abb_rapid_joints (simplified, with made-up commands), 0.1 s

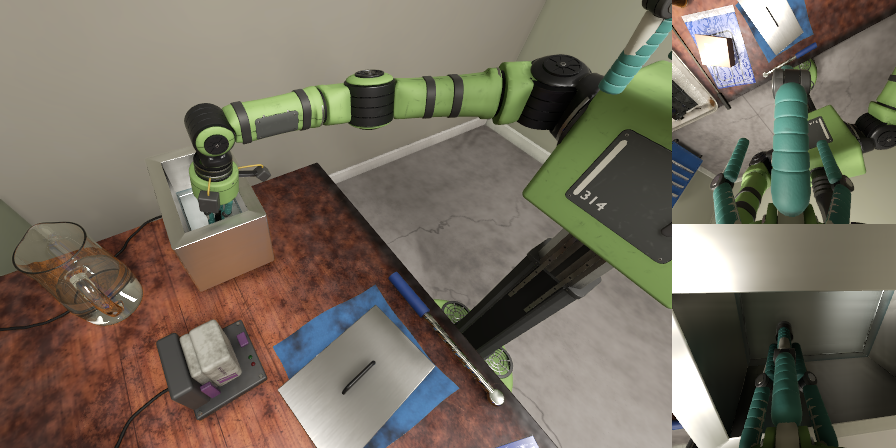R joints 77 41 -68 39 69 -82 -34, 620 -460 1022, 14 -10 -98, 49 -86 16, 17. L joints 156 -2 -113 57 158 -110 57, 349 -27 1457, 0 0 -100, 0 -100 0, 102. Torso joints 836. Camera 657 10 1552, -37 -50 -79, -84 53 6
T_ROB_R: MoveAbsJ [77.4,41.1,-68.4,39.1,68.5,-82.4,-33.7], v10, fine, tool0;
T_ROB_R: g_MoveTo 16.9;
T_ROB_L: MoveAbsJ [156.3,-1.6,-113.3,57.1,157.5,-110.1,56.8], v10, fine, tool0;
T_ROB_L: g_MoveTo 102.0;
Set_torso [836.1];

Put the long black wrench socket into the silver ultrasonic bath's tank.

T_ROB_R: MoveAbsJ [76.8,41.2,-68.2,39.3,68.5,-81.9,-33.6], v30, fine, tool0;
T_ROB_R: g_MoveTo 0.0;
